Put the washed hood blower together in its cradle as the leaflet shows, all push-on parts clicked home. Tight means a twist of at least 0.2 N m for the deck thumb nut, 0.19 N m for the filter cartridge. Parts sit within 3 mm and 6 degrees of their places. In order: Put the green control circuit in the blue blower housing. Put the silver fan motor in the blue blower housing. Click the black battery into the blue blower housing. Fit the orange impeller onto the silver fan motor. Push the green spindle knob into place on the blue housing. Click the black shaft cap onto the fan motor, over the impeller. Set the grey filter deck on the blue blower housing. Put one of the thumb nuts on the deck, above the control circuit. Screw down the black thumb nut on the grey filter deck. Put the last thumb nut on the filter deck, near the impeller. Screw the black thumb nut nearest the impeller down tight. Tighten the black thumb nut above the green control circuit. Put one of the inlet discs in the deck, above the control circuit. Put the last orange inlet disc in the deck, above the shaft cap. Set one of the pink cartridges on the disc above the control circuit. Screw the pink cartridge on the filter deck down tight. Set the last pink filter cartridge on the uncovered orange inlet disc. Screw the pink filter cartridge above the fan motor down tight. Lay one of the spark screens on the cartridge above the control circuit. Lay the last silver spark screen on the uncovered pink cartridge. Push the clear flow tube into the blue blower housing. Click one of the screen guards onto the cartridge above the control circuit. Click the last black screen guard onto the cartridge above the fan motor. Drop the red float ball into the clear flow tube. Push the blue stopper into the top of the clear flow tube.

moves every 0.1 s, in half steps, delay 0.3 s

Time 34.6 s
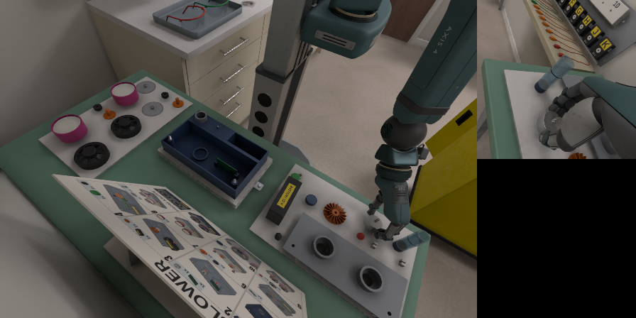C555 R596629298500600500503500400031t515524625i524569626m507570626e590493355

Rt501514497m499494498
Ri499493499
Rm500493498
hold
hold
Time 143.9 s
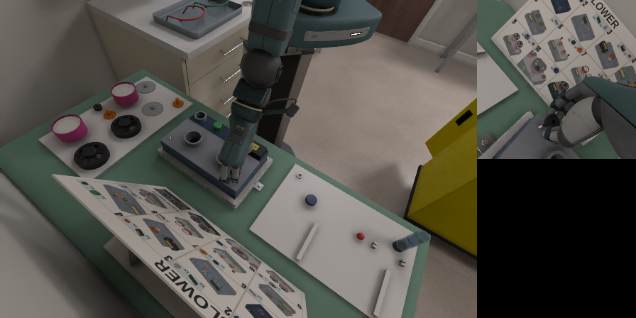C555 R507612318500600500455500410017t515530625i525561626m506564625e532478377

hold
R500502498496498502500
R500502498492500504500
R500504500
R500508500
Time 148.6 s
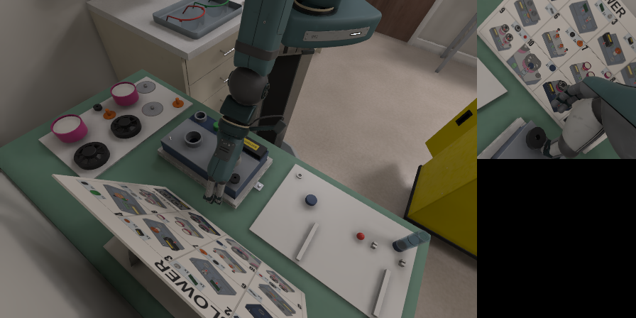C555 R501616313500600500454500411057t507512624i524585626m507584625e529484373

R513500478t511501501
R501498474t510505501
R489500476t507506501
R483500479t503509500
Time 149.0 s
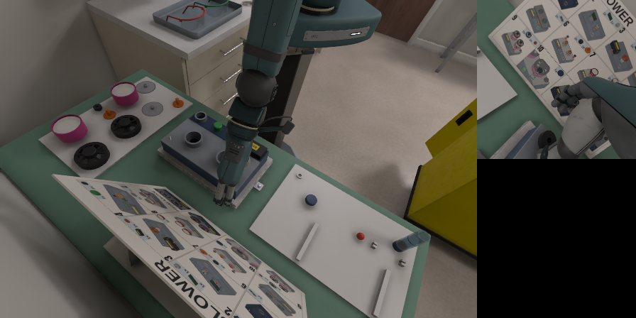C555 R506616310500600500458500409067t513503624i524585626m507584625e531484372

R476498487500502500500t499511500
R472500495500504500500t495512500
R474500507498506500500t493509500
R479500517
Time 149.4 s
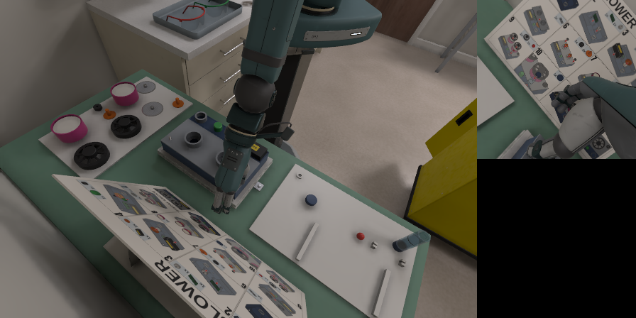C555 R503616306500600500457500410064t524506624i524585626m507584625e530485371

R489502524500502500500t488499500
R499502524t489495500
R511502522t491491501
R519502521500498500500t495489501
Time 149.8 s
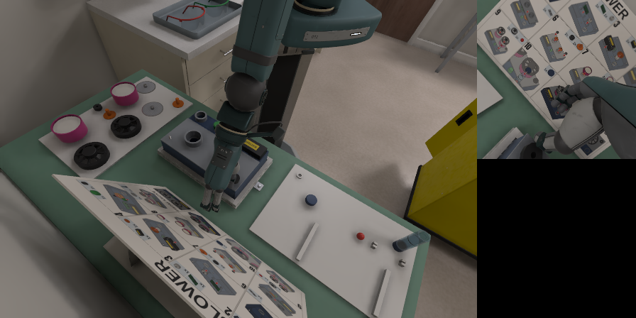C555 R499616309500600500453500412050t519520624i524585626m507584625e528485373

R524502513500496500500t500487501
R526502503500496500500t503488500
R522502493500496500500t507491500
R519500485500496500500t509495500
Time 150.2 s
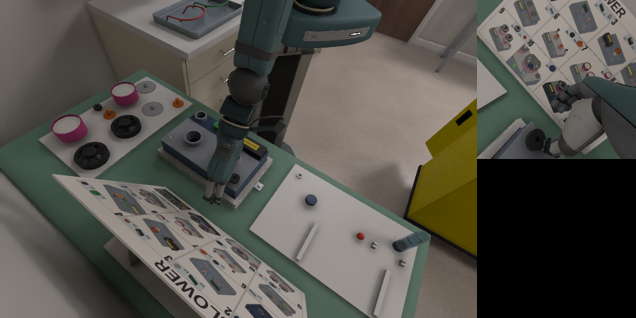C555 R501616312500600500454500411055t507515624i524585626m507584625e529484373

R511500478500496500500t510500501
R503500474t509504501
R491500476t506507501
R483500481500502500500t504510501
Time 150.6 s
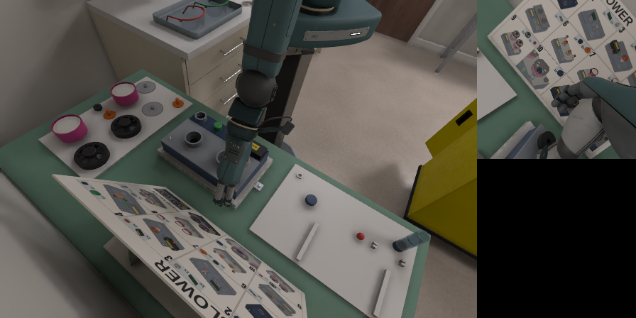C555 R506616311500600500457500410068t511501624i524585626m507584625e531484372

R476500489500504500500t500512500
R474500495498504500500t496513500
R476500505498504500500t493511500
R477500515500504502500t491509500
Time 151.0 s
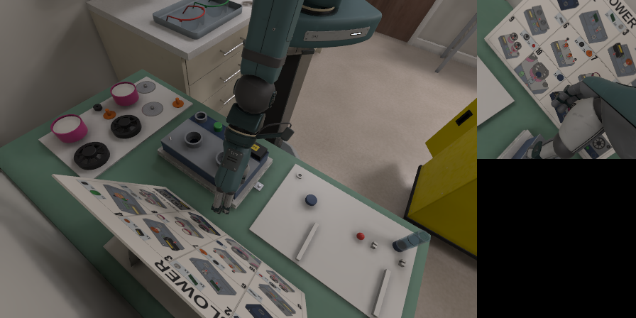C555 R504616307500600500457500410069t524501624i524585626m507584625e531485371

R487500524t489502500
R499502526500502500500t487497500
R511502522500500500500t489493500
R519502519t491489500
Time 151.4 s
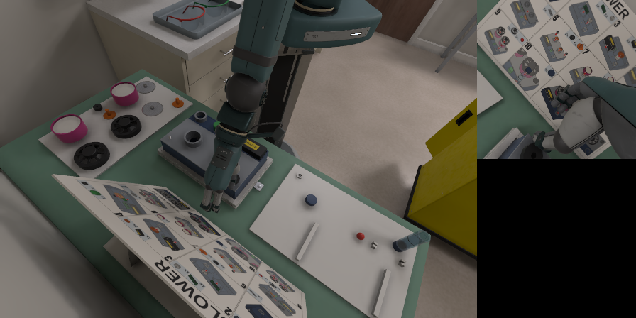C555 R498616309500600500454500411050t521520624i524585626m507584625e528485372

R526502511500496500500t497487501
R528502505500496500500t501486501
R524502495500494500500t506489501
R521502485t509493501
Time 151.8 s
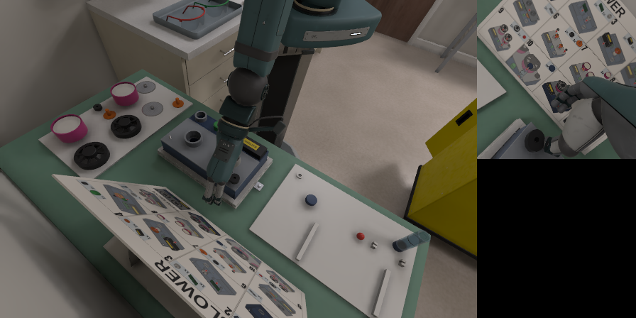C555 R501616312500600500454500411052t507517623i524585626m507584625e528484373

R511502478500496500500t511498501
R501500476t511504501
R491500476t509508501
R483500479500502500500t506511500
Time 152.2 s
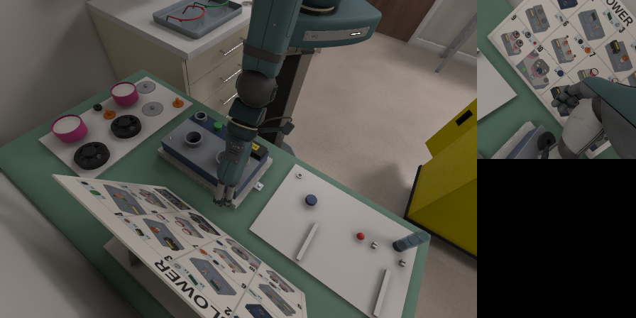C555 R506616311500600500457500410069t508500624i524585626m507584625e531484372

R476498487500504500500t501513500
R474500495500504500500t496514500
R476500507500504500500t494511500
R479500517500504500500t489509500
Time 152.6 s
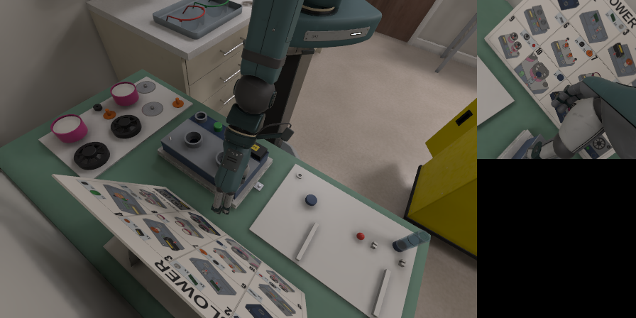C555 R504616307500600500457500410069t524501624i524585626m507584625e531485371

R489502524500504500500t487502500
R499502526t488496500
R511502522t491493501
R519502519500498500500t494490501
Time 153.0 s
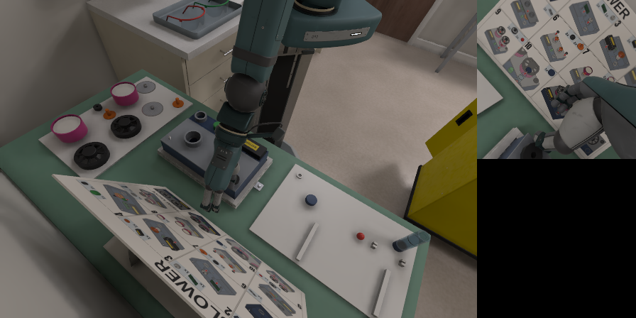C555 R499616308500600500454500411051t521519624i524585626m507584625e528486372

R524504511500496500500t498487501
R526504505500494500500t503487501
R524502495500494500500t507489501
R525500487500494500500t510493501
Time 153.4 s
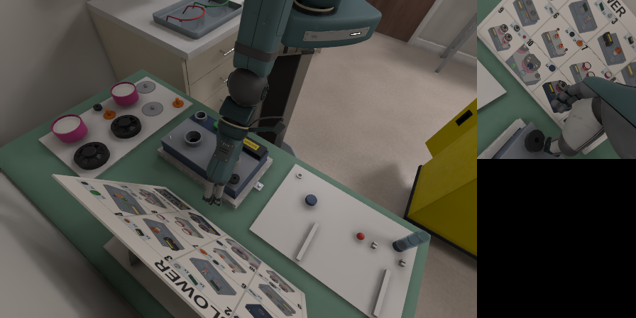C555 R501616312500600500454500411052t507518624i524585626m507584625e528484373

R528500493t512498501
R528500503500496500500t511504501
R520500507t505505500
Rt500506500
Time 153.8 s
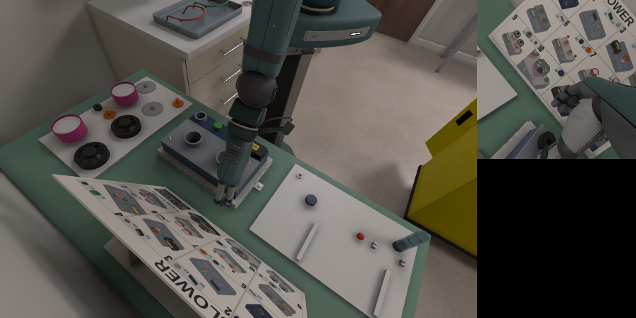C555 R506616311499600500458500409068t510501624i524585626m507584625e531484372

R502500500500500500500t498504500
Rt498503500
R500500500
R496500498t499501500
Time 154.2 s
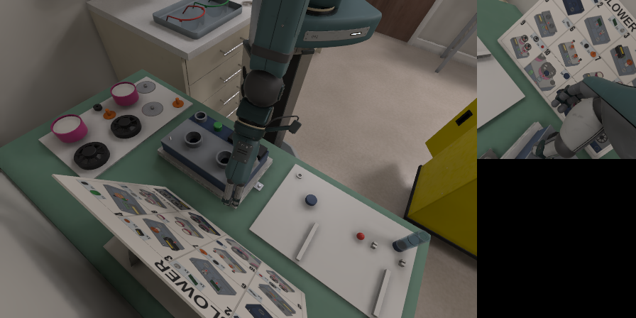C555 R509616312499600500459500409062t516508625i524585626m507584625e533483372

R490500496500502500500
R488500496
R488500498500504498500
R490500496
R492500492
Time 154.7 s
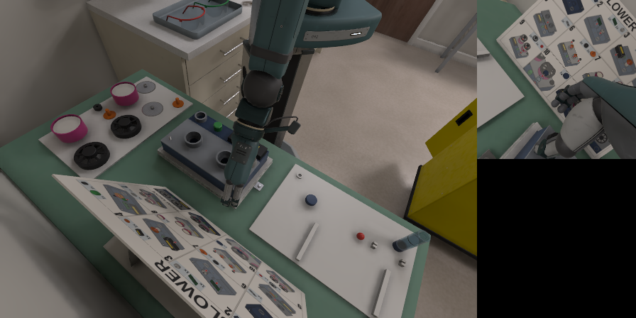C555 R509616311500600500459500409060t515509625i524585626m507584625e532483372

R494500490
R494500490
R494500488t499504500
R494500488t498506500
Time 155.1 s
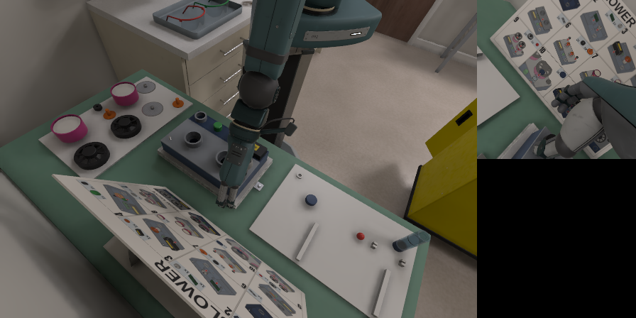C555 R506616310500600500457500410063t516507625i524585626m507584625e531484372

R492500488t497508500
R490500490t496509500
R488500490t494510500
R488500492500500500500t493510499
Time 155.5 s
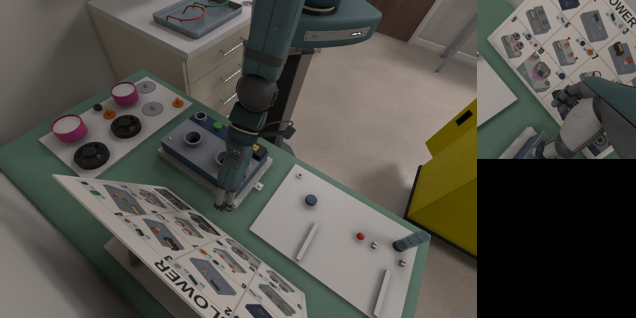C555 R506616308500600500457500410065t518504624i524585626m507584625e531485371

R488498496t491508499
R486500497500500502500t489508499
R488500502500500500500t487504499
R492500504500502500500t489498500
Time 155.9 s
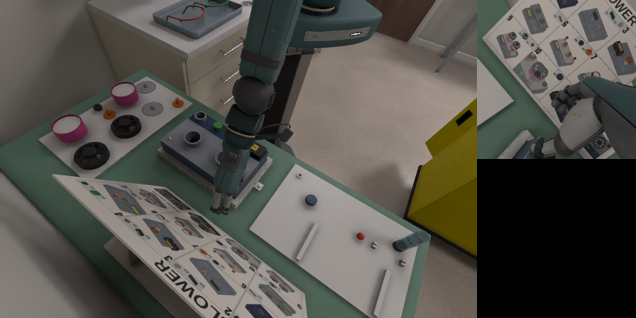C555 R504616307501600500456501410061t522508625i524585626m507584625e530486371

R494502508t492495500
R496502510t496493500
R494502510500502500500t500493500
R494500510t502491500
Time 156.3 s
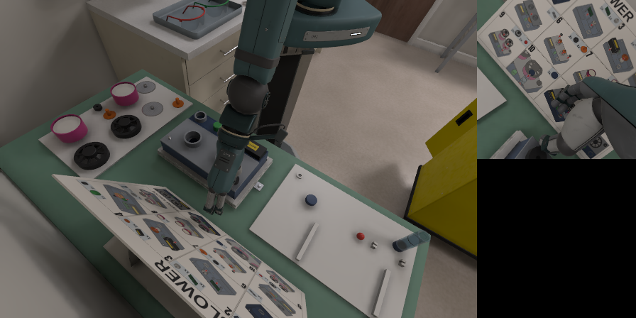C555 R501616306500600500455500411051t512518623i524585626m507584625e529486371

R498500512t503490501
R500500512500502500500t504491501
R500500512t506492501
R502500512t507494500
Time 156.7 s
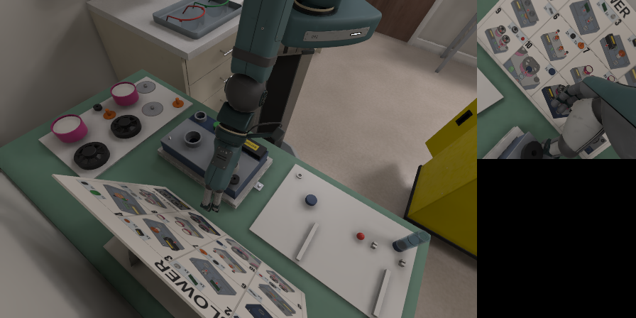C555 R499616308500600500454500411056t509514624i524585626m507584625e528486372

R506500512t508494500
R510500512t508494500
R510500510t508494500
R512500510500500500500t509493500
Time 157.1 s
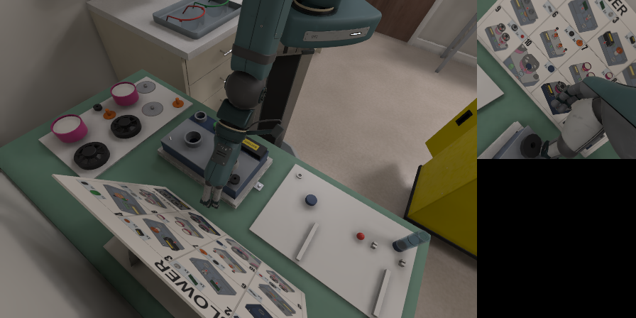C555 R499616311500600500453500412060t510510624i524585626m507584625e528485373

R514500507500498500500t511493500
R512500502t512495500
R510500498500500500500t511500500
R508500498t507503500
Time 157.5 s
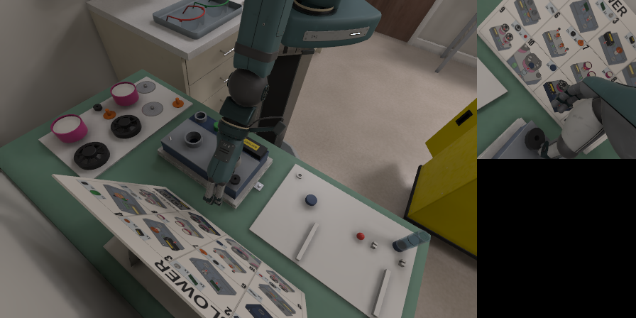C555 R501616312500600500454500411060t510509624i524585626m507584625e529484373

R508500496500498500500t503505500
R508500494t500506501
R508500490500498500500t498506501
R508500490500498500500t496506501
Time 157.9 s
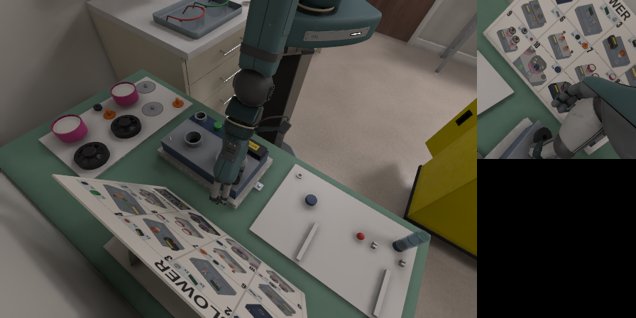C555 R504616312500600500455500411066t522503624i524585626m507584625e530484373

R504500488500498500500t496507500
R500500488t495507500
R500500488t495506500
R500498488t494506500
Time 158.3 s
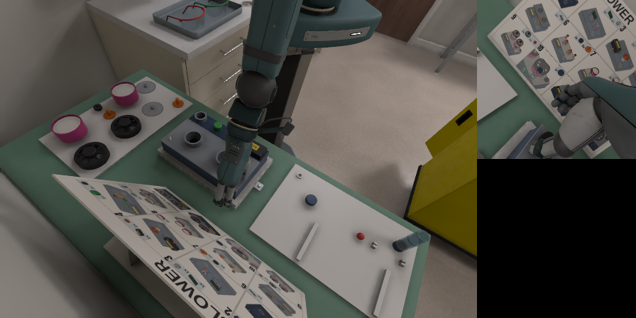C555 R506616311500600500457500410064t521506625i524585626m507584625e531484372

R497498486t494506499
R492500488t494507499
R488498488t494509499
R488498488t493511500
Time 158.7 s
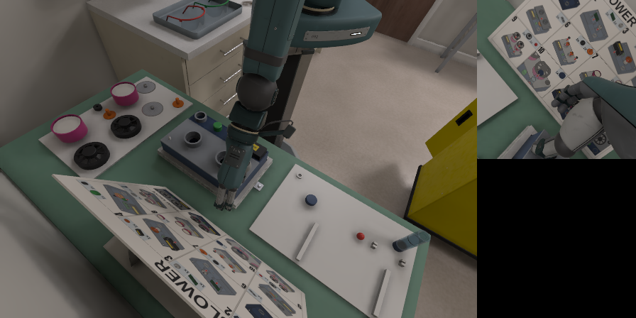C555 R506616309500600500457500410063t518507625i524585626m507584625e531485371

R486498489t492514500
R484498491t490516500
R498502500500500500500t488519499
Rt485521499
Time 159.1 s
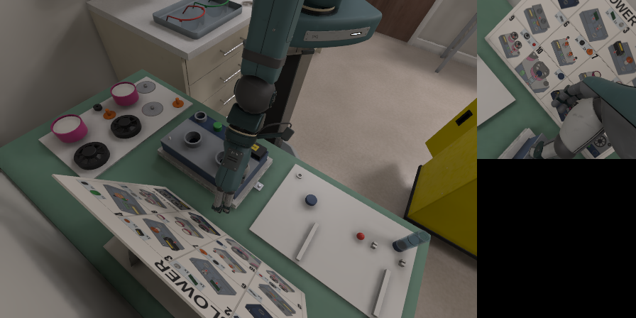C555 R505617307501600501457501410067t520502624i524585626m507584625e530486371

Rt484521498
Rt483520498
R498500492t482520498
Rt481521497
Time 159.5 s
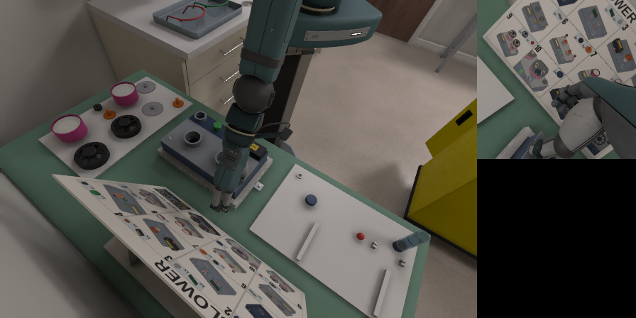C555 R504617308501600501456501410065t522505624i524585626m507584625e530486371

R498500490t481521497
R515498487498494502500t480522497
R533494483498488504500t479522496
R531494483498488504500t482521496
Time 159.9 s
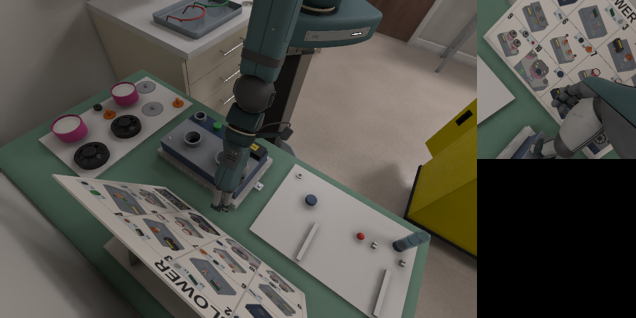C555 R505617308501600501455502411063t521506624i524585626m507584625e530486371

hold
Rt494506498
R508500498t508490503
Rt513483504
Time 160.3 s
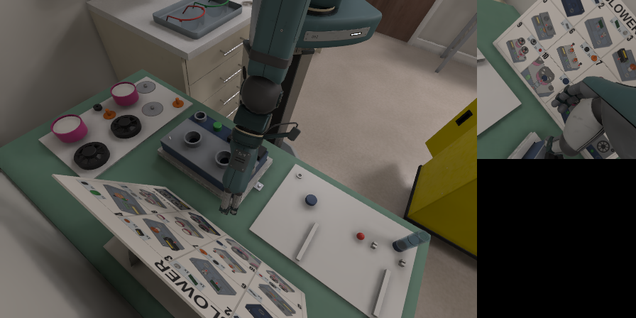C555 R508616306500600500460500408043t501527621i524585626m507584625e533485371

R504500500t513497503i500491500m500489500
R506500502t508503501i500489500m500488500
R507500514t504505500i500490500m500488500
R507500538500502500500t502503500i500494500
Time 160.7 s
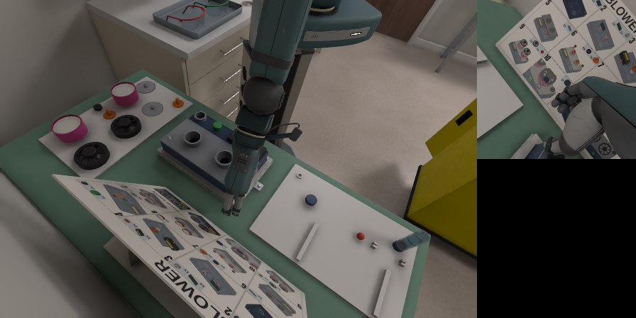C555 R509616306500600500461500408052t511516624i524583626m507583625e533485370

R502500548500500502500t501503499i500497499m499499499
R497500538502492508500t500501500i500497500m500499500
R493500522504486512500t500503499i500496499m500498499
R493502514506484512500t501506499i500495499m500495499
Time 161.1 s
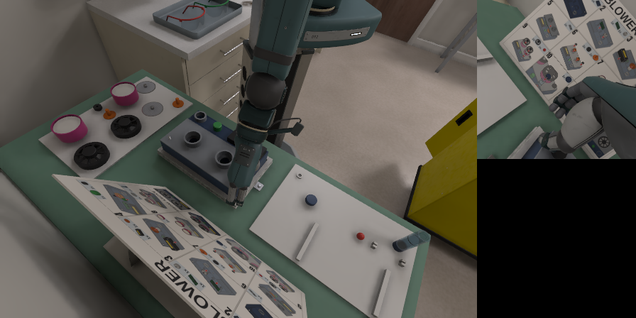C555 R511616312499600500461499408035t515522624i524573626m507571625e533483372

R496502510506484512500t500500501i500500499m499500500
R496500508503482514500t500498501i500502501m500502501
R498500506503482514500i500503501m500503501
R498500506504484512500
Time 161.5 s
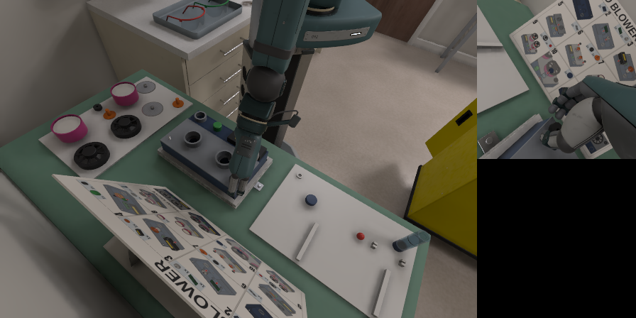C555 R509616316491600502470499405027t515526623i524568625m507568624e533482373

R498500506504486512500
R498500506504488510500
R498500504502492506500
R500500500
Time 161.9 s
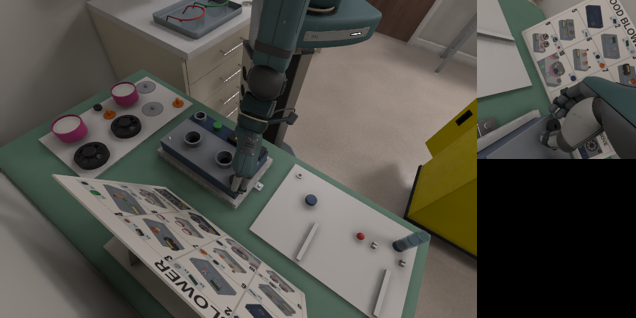C555 R508616317481598503482499402033t515523625i524571626m506571625e533482373

hold
hold
hold
Rt500506500i500494500m500495500
hold
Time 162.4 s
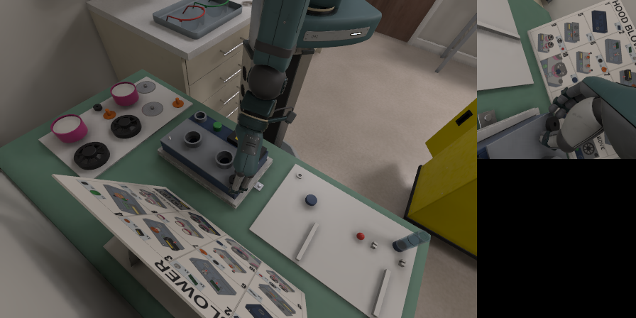C555 R508616318477597503487500401033t515523625i524571626m506571625e533482373

Rt500506500i500494500m500495500
Rt500505500i500494500m500495500
Rt500505500i500494500m500499500
Rt500500499i500494500
Rt500499499i500494499
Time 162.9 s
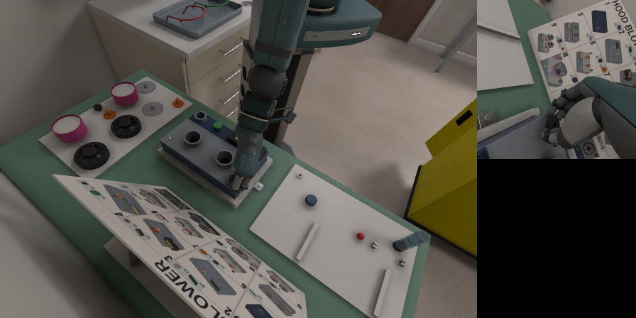C555 R508616318477597503487500401022t515529625i524565626m506567626e533482373

Ri500493499
Rt501513497i499495498m500494498
Rt502525492i498490496m499488495
Rt503529489i497488494m499486494
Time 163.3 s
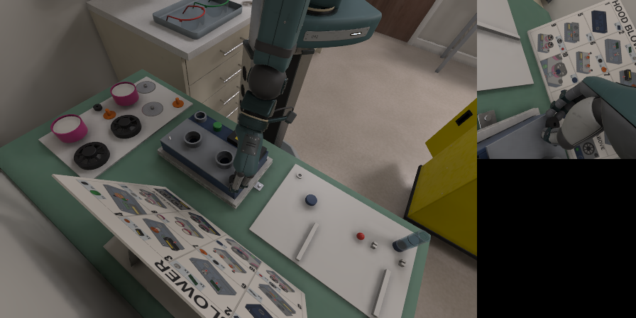C555 R508616318477597503487500401019t515528624i524559626m506567626e533482373

Rt502524491i497489495m499488495
Rt501525490i497488495m500486494
Rt498523490i497487495m500484493
Rt498526488i497486494m500482492
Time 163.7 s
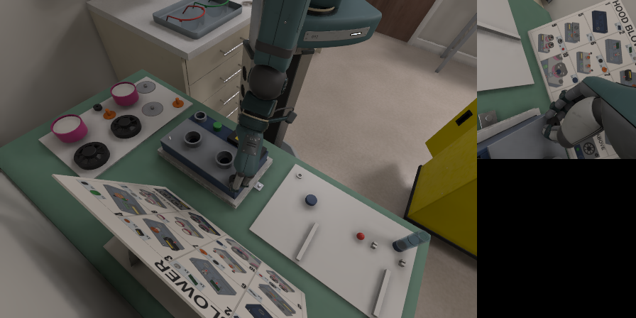C555 R509616318477597503487500401009t519536623i524556624m506565625e533482373

hold
Rt497526488
hold
R492498502500506496500
R484498501498516490500t496525489
R482498501497526484500
